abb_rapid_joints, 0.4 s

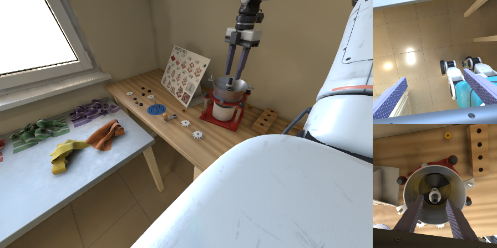R joints -11 133 -14 68 140 -85 81, 375 -611 246, 0 0 -100, -96 29 0, 52. L joints 3 125 39 123 -37 98 -130, 257 271 308, 0 0 -100, 0 -100 0, 128. Torso joints 393. Base. Head -46 43. Camera 128 -59 467, 51 -52 -68, -72 -70 0
T_ROB_R: MoveAbsJ [-11.1,132.9,-14.5,68.4,139.7,-84.5,81.3], vmax, fine, tool0;
T_ROB_R: g_MoveTo 51.8;
T_ROB_L: MoveAbsJ [2.7,125.4,39.2,123.2,-37.4,98.3,-130.5], vmax, fine, tool0;
T_ROB_L: g_MoveTo 128.0;
Set_torso [392.9];
Set_base [0.0,0.0,0.0];
Set_head [-45.7,43.0];

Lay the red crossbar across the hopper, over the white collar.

T_ROB_R: MoveAbsJ [-5.5,131.1,-10.8,73.1,134.3,-87.9,73.1], vmax, fine, tool0;
T_ROB_L: MoveAbsJ [2.8,125.3,39.2,123.2,-37.4,98.4,-130.4], vmax, fine, tool0;
Set_base [-0.1,0.0,0.0];
Set_head [-45.6,43.0];
